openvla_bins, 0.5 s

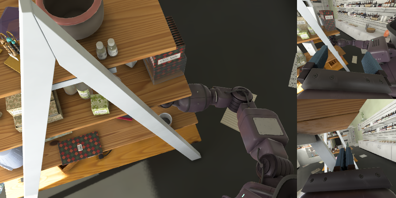R 56 -169 1497, -6 -100 -1, 100 -6 6, 4. L 102 403 1001, 27 -86 43, 94 33 6, 94. Camera 1613, 0 -38 -92

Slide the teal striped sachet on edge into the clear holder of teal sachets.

104 133 131 143 127 130 0 128 128 128 128 128 128 255
